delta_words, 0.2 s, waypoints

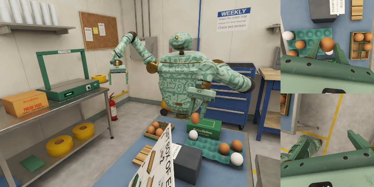R -172 255 1057, -1 94 -33, -100 0 5, 110. L 236 323 627, -27 93 -25, -67 0 74, 41. Base. Camera 501, -2 31 95, 100 6 0

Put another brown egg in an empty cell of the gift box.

R right 0 L left 25 up 5 away 40 tipaway 1 cw 10 close 2
